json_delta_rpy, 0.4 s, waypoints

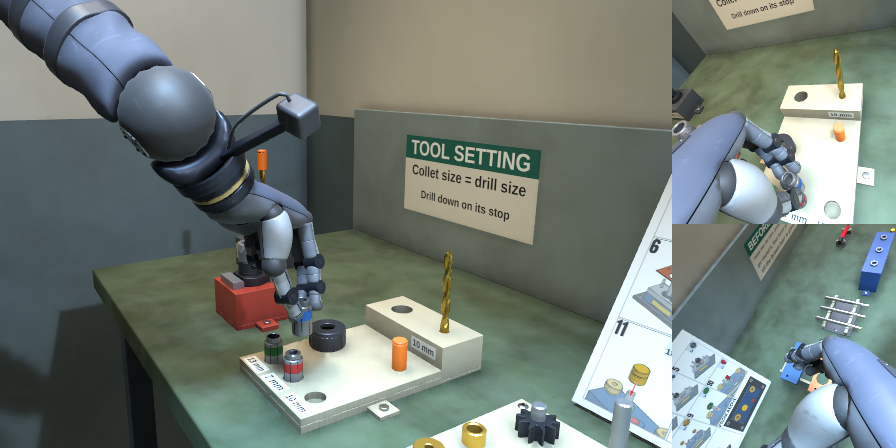R 470 -228 1219, 65 38 -66, 18 -92 -35, 96, tips 15 -12 123, 21 106 124, 4 106 125, -13 107 122, -28 104 102. L 441 311 962, 15 -21 -97, -82 -57 0, 12, tips 15 -30 124, 24 -56 126, 7 -58 125, -10 -41 57, -22 -41 52. Camera 172 -138 1169, 55 80 -24, 82 -57 1

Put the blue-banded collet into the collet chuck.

{"right": {"position": {"x": -0.1, "y": 0.4, "z": -0.1}}, "left": {"position": {"x": 15.9, "y": 74.9, "z": 40.0}, "rotation": {"roll": 0.4, "pitch": 0.4, "yaw": 24.2}, "grip": 0.00, "thumb": {"thumb_x": 2.0, "thumb_y": -13.0, "thumb_z": -4.0}, "index": {"index_x": -2.0, "index_y": 7.0, "index_z": -3.0}, "middle": {"middle_x": -0.3, "middle_y": 4.2, "middle_z": -1.7}, "ring": {"ring_x": -0.8, "ring_y": -0.7, "ring_z": -1.3}, "little": {"little_x": 0.1, "little_y": -0.6, "little_z": -1.4}}}
